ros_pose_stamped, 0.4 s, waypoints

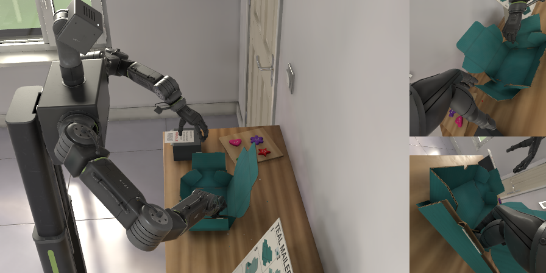R 467 -110 55, 37 -1 -93, 3 100 0, 0, tips 12 33 104, 14 42 105, 5 38 53, -9 36 47, -18 35 43. L 394 201 167, 3 -5 -100, -87 50 -5, 81, tips 13 8 104, 18 -86 105, 3 -86 105, -10 -87 102, -24 -85 87. Base. Camera 363 -1424 1397, 4 80 -60, 100 -6 -2
right_pose: {position: {x: 0.4671, y: -0.1101, z: 0.0546}, orientation: {x: 0.016, y: 0.982, z: -0.003, w: 0.187}}
right_gripper: {position: 0.0000}
right_thumb: {thumb_x: 0.0124, thumb_y: 0.0335, thumb_z: 0.1036}
right_index: {index_x: 0.0141, index_y: 0.0423, index_z: 0.1051}
right_middle: {middle_x: 0.0053, middle_y: 0.0376, middle_z: 0.0526}
right_ring: {ring_x: -0.0086, ring_y: 0.0363, ring_z: 0.0469}
right_little: {little_x: -0.0183, little_y: 0.0348, little_z: 0.0428}
left_pose: {position: {x: 0.3941, y: 0.2014, z: 0.1672}, orientation: {x: -0.501, y: 0.865, z: -0.029, w: 0.003}}
left_gripper: {position: 0.0806}
left_thumb: {thumb_x: 0.0128, thumb_y: 0.0076, thumb_z: 0.1037}
left_index: {index_x: 0.0180, index_y: -0.0863, index_z: 0.1052}
left_middle: {middle_x: 0.0033, middle_y: -0.0864, middle_z: 0.1051}
left_ring: {ring_x: -0.0101, ring_y: -0.0871, ring_z: 0.1024}
left_little: {little_x: -0.0235, little_y: -0.0854, little_z: 0.0872}
base: {forward: 0.0000, left: 0.0000, turn_left: 0.000}

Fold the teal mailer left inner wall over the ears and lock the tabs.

right_pose: {position: {x: 0.4672, y: -0.1101, z: 0.0524}, orientation: {x: 0.016, y: 0.982, z: -0.004, w: 0.186}}
right_thumb: {thumb_x: 0.0196, thumb_y: 0.0668, thumb_z: 0.0828}
right_index: {index_x: 0.0231, index_y: 0.0073, index_z: 0.0792}
right_middle: {middle_x: 0.0053, middle_y: 0.0376, middle_z: 0.0525}
right_ring: {ring_x: -0.0089, ring_y: 0.0357, ring_z: 0.0465}
right_little: {little_x: -0.0179, little_y: 0.0348, little_z: 0.0428}
left_pose: {position: {x: 0.3925, y: 0.2114, z: 0.1664}, orientation: {x: -0.503, y: 0.864, z: -0.015, w: 0.009}}
left_thumb: {thumb_x: 0.0127, thumb_y: 0.0076, thumb_z: 0.1037}
left_index: {index_x: 0.0180, index_y: -0.0864, index_z: 0.1055}
left_middle: {middle_x: 0.0030, middle_y: -0.0858, middle_z: 0.1051}
left_ring: {ring_x: -0.0100, ring_y: -0.0873, ring_z: 0.1023}
left_little: {little_x: -0.0235, little_y: -0.0855, little_z: 0.0872}
base: {forward: -0.0001, left: 0.0000, turn_left: 0.000}
